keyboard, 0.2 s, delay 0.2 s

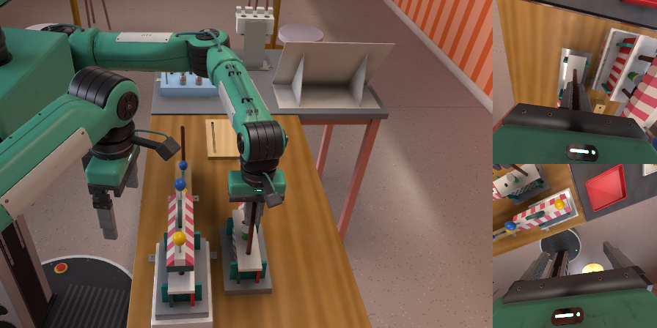R -172 532 523, 0 100 0, -8 0 -100, 110. L 59 689 654, 0 100 0, -99 0 -11, 10. Base. Camera 890, 4 63 77, 100 -7 0

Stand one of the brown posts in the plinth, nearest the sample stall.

L> f18 x10
